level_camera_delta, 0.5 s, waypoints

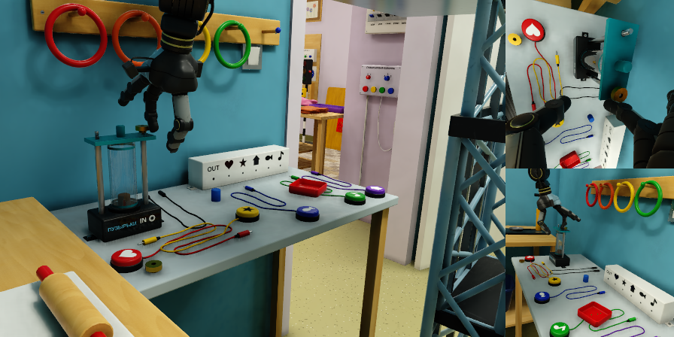R -185 148 867, -23 94 26, -63 -35 70, 56, tips 0 -45 176, 30 124 157, 0 34 177, -30 124 157. Camera 370, 1 25 97, 100 -3 0

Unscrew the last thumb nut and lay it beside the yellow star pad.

R467495523491500492510t500500500i500500500m500510502r500500500
